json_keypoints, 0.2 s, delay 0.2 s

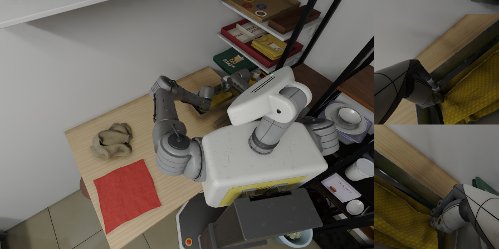R 800 -202 36, -3 -1 -100, 91 41 -3, 0, tips 17 43 135, 26 53 135, 7 52 136, -11 51 131. L 699 15 37, -3 -1 -100, -93 -36 3, 0, tips 17 -41 136, 25 -54 136, 7 -54 137, -11 -51 131. Base. Camera -163 246 1087, 55 -10 -83, -16 -99 2
{"right": {"points": [803.6, -201.2, 156.2, 791.2, -206.4, 36.6, 809.4, -198.2, 36.0], "thumb": [17.2, 42.9, 134.7], "index": [26.1, 53.2, 135.4], "middle": [6.5, 52.4, 136.1], "ring": [-11.2, 51.0, 130.9]}, "left": {"points": [702.2, 16.2, 157.4, 689.4, 11.5, 37.7, 708.0, 18.7, 37.1], "thumb": [16.9, -41.5, 135.6], "index": [25.1, -53.8, 135.6], "middle": [6.7, -54.2, 137.2], "ring": [-11.5, -51.1, 131.1]}, "base": [0.0, 0.0, 0.000]}

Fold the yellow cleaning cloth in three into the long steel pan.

{"right": {"points": [803.9, -201.1, 156.5, 784.3, -209.5, 37.1, 816.8, -194.9, 36.1], "thumb": [16.1, 33.6, 134.3], "index": [25.0, 67.5, 135.7], "middle": [6.7, 67.2, 135.5], "ring": [-11.2, 67.6, 132.0]}, "left": {"points": [702.2, 16.2, 157.3, 681.5, 8.4, 37.9, 716.0, 21.7, 36.8], "thumb": [15.6, -34.1, 134.3], "index": [25.3, -68.8, 136.1], "middle": [6.4, -68.2, 135.8], "ring": [-11.5, -67.3, 131.9]}, "base": [0.1, -0.1, 0.000]}
